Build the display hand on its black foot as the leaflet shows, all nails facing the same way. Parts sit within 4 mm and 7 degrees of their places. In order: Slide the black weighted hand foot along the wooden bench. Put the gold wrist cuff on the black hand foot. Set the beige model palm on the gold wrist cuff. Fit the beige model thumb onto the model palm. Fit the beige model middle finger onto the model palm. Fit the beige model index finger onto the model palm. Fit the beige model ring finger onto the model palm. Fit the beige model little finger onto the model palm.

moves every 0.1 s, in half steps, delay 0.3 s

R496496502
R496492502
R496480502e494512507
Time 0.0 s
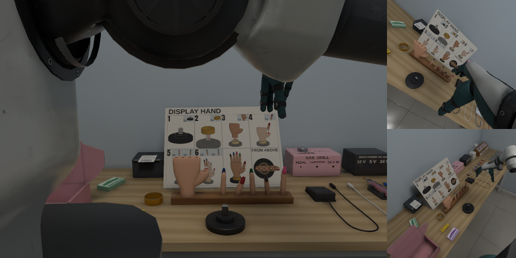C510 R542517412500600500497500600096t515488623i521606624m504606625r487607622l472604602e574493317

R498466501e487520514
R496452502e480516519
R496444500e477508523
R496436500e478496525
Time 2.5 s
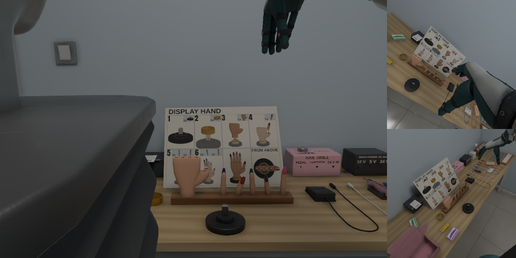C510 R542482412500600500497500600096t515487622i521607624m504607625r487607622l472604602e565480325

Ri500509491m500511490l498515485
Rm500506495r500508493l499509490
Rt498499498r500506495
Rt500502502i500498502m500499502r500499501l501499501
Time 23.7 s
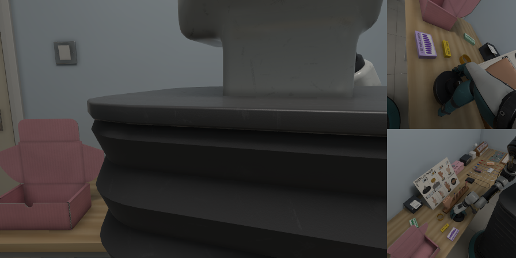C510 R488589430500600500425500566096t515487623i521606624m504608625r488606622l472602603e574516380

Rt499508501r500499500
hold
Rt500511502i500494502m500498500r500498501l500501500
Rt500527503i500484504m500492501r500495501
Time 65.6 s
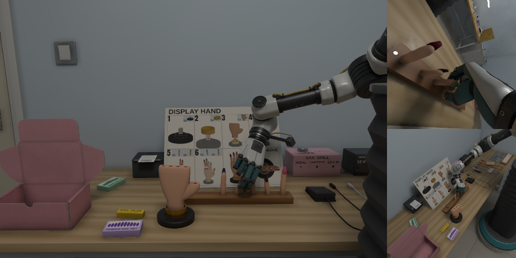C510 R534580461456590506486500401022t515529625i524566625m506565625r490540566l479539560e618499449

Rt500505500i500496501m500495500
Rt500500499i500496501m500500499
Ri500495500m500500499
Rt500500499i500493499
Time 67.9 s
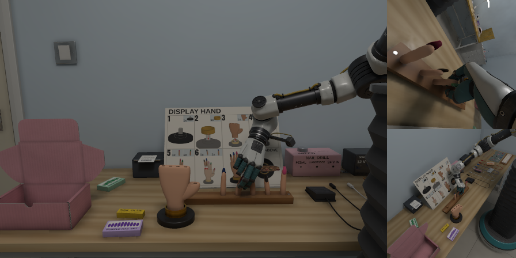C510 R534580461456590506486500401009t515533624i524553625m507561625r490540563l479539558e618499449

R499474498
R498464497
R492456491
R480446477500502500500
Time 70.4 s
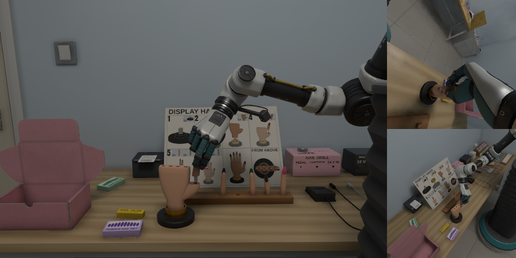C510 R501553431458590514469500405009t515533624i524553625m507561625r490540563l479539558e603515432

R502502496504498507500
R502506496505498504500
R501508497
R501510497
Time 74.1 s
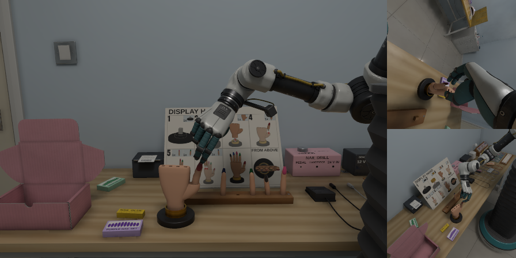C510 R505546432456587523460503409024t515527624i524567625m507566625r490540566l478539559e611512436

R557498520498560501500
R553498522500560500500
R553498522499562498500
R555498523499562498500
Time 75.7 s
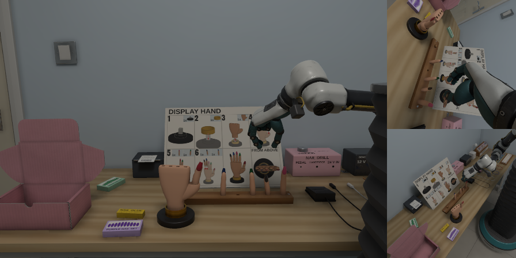C510 R553548454522590539413500548024t515527624i524567625m507567625r490540566l478539559e643512422

R541574521500546500500
R529566514500532500500
R516552509500518500500
R507538503500508500500
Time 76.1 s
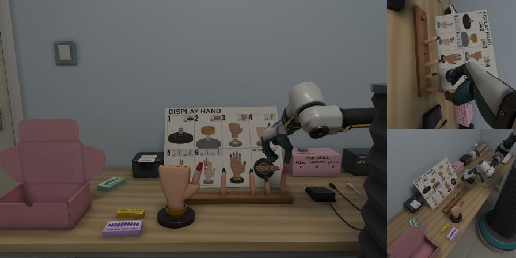C510 R563563459534590527437500578024t515527624i524567625m507567625r490540566l478539559e642516415

R500524500
R497512499
R496504498
hold
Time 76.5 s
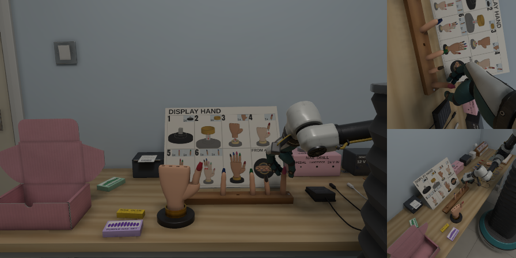C510 R566572460536590524444500583024t515527624i524567625m507567625r490540566l478539559e640517412

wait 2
R495496496
R491496494
R489498491
R490498492
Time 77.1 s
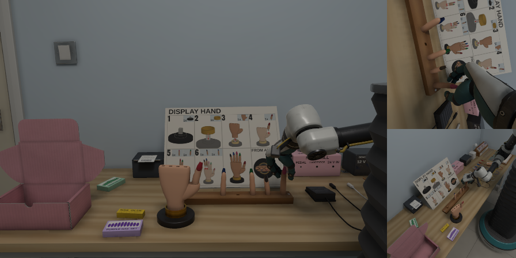C510 R566573460536590525444500583024t515527624i524567625m507567625r490540566l478539559e640518412

hold
hold
hold
Rt500504500i500496500m500495500
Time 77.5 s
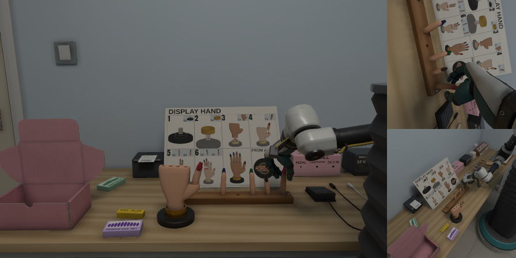C510 R564572459536590525444500583024t515527624i524567625m507567625r490540566l478539559e638519410

hold
Rt500504500i500495500m500495500
Rt500504500i500495500m500494500
Ri500495500m500495500
R498498497t500503500i500495500m500494500
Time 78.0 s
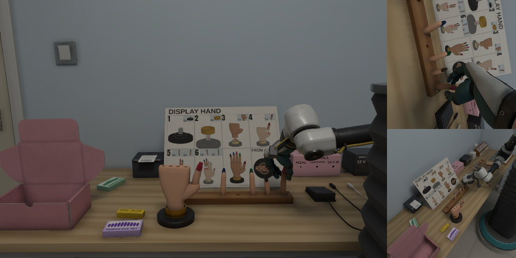C510 R564572459536590524444500583017t515530624i524564625m507562625r490540566l478539559e638519410

Rt500499500i500495500m499499499
Ri500495500
Ri500495500
Rt500501500i500496500
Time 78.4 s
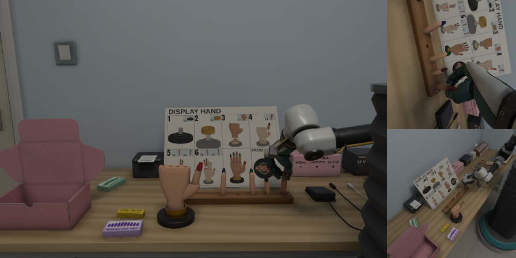C510 R564572459536590525444500583010t515532624i524558625m507558626r490540566l478539559e638519410

Rt500503500i500500499m500498500r500500499l501500499
hold
Rt500503499i499500499r500500498l500500498
Rm500497499
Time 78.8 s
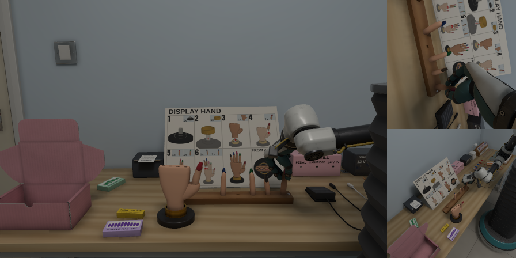C510 R564572459536590525444500583009t515532624i524553626m506559625r490540566l478539559e638519410

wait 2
R497494499
R497490499
R499482498
R499474498
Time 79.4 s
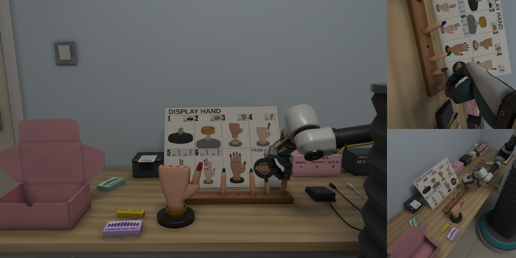C510 R564572459536590524444500583007t516533624i523553625m506558626r491540564l478539558e638519410

R499466498
R497458499
R498448497
R492440496
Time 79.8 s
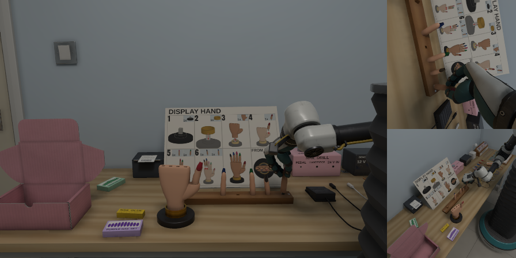C510 R564569459536590525444500583007t516533624i523553625m506558626r491540564l478539557e639518412

R480434492500502500500
R463426489500504500500
R440422480500504500500
R423422475500506500500
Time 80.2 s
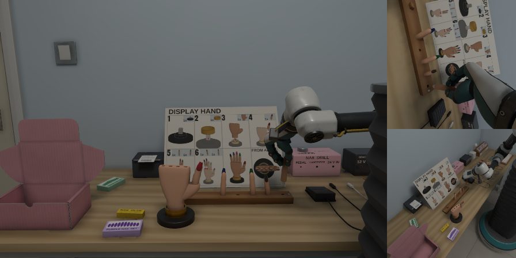C510 R563559458536590524444500583007t516533624i523553625m506558626r491540564l478539557e638517416

R412424470500506500500
R407428469500506500500
R407438469500506500500
R408448471500506500500
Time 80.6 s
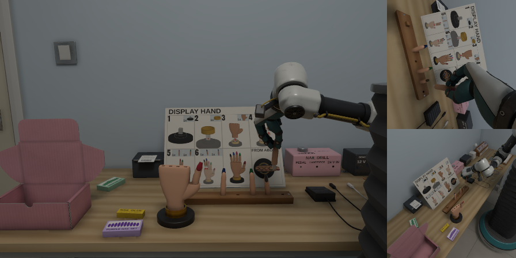C510 R551543455536590523447500585007t516533624i523553625m506558626r491540564l478539557e618525409

R408464471498506501500
R407478469498506501500
R408490468499506503500
R411494469501506502500
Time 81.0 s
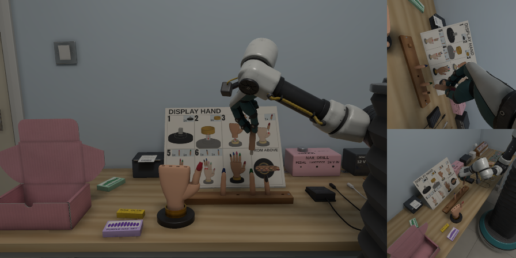C510 R532532449537590521450500587007t516533624i523553625m506558626r491540564l478539557e590526398

R409496470501506502500
R409498470499506503500
R409498470499506503500
R412498470499506503500
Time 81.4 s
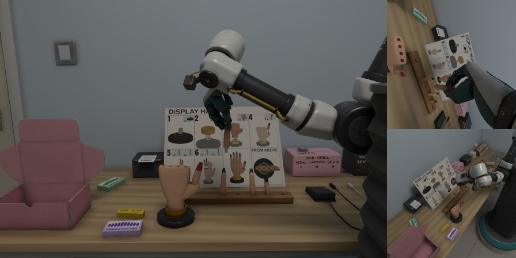C510 R514530443538591519454500589007t516533624i523553625m506558626r491540564l478539557e572521390

R423498472499506503500
R435500476
R456506481
R475514488501502502500
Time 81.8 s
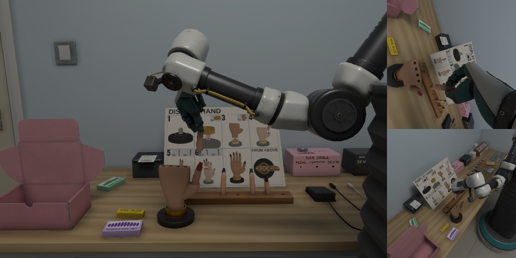C510 R495531437537591517458500591007t516533624i523553625m506558626r491540564l478539557e558513386

R491516494
R499512498
R502504499
hold
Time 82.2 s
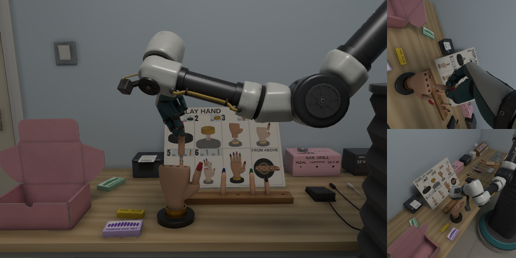C510 R487533434537591516460500592007t516533624i523553625m506558626r491540564l478539557e553509385

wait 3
R503496498
R505496497
hold
hold
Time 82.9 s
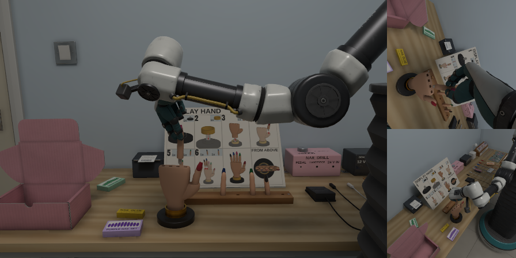C510 R487535434537591516460500592007t516533624i523553625m506558626r491540564l478539557e554510385

hold
R499496498497500499500
R495496496496498498500
R492496496495498496500
R489496495496498493500
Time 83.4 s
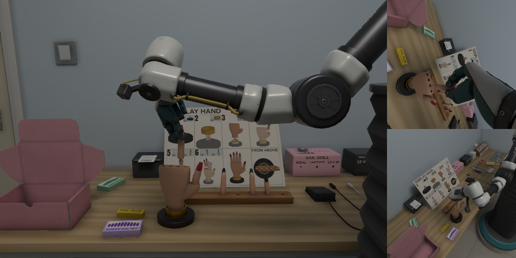C510 R487535434537591516460500592007t516533624i523553625m506558626r491540564l478539557e554510385

R491496497496500493500
R493496497
R498496497497500499500
hold
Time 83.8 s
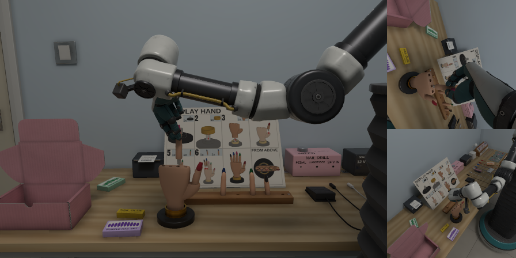C510 R485534434541590513459505591007t516533624i523553625m506558626r491540564l478539557e551507386

hold
hold
hold
R501498497502500499500
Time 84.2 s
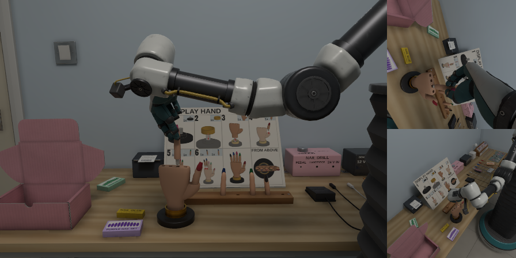C510 R484534433541590512459506591007t516533624i523553625m506558626r491540564l478539557e550506386

R501502497
R501504497
R503508498
R503510498
R502508499
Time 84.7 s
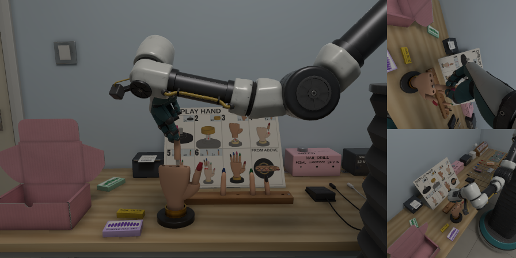C510 R484535433541590513459506591007t516533624i523553625m506558626r491540564l478539557e550506386

R502504499
hold
R501498497
R501496497
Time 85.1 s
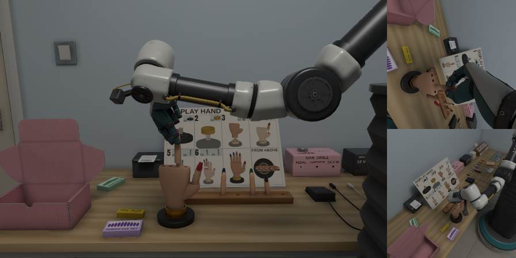C510 R484538434541590512459506591007t516533624i523553625m506558626r491540564l478539557e551507386

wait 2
R503502498
R503506498
R502510499
R501508497
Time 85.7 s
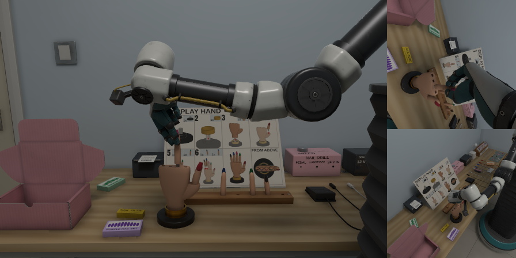C510 R484538433541590512459506591007t516533624i523553625m506558626r491540564l478539557e551507386

R501504497
hold
hold
Rt500501500m500499499
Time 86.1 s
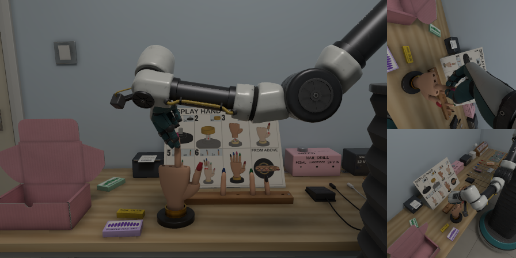C510 R484540434541590512459506591007t515533624i523553625m506558626r491540564l478539557e551507386

Rt500501500m500500501
Rt500498500i500502500m500502500
Rt500496500i500505500m500504500
Rt500495500i500506500m500505499
Rt500497500i500508500m500506500
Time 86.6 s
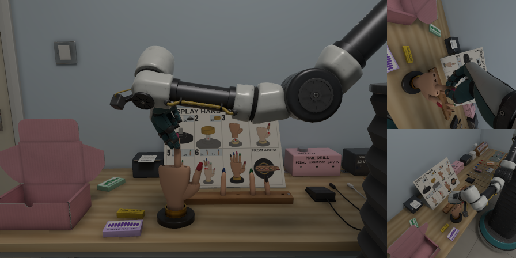C510 R484540433541590512459506591008t515533624i523553625m506558626r491540564l478539557e551507386

Rt500499500i500507501m500504500r500500501l500500501
Rt500501500m500502500r500500502l500500502
R507494500t500499500i501505501m500502500
R514490503
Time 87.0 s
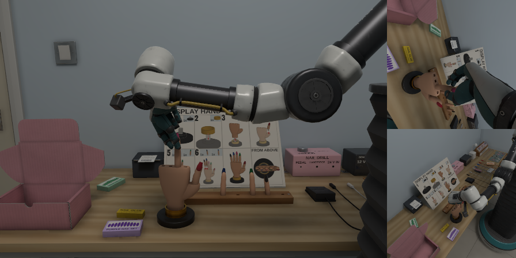C510 R484540433541590512459506591019t515528624i523560624m506564625r491540564l478539558e551507386

R526488509502500499500
R540484516t500499500
R557486524503500501500
R571490529
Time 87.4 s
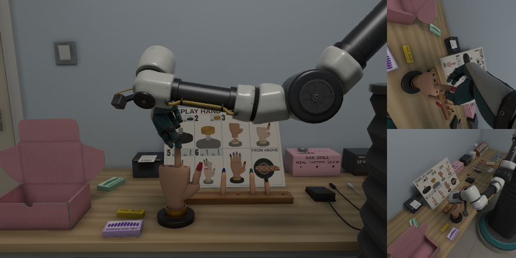C510 R486539434541590513459506591023t515528624i524566626m506566625r491540566l478539559e553509386

R580500535503502501500
R581508537
R582520536503502501500
R582532536
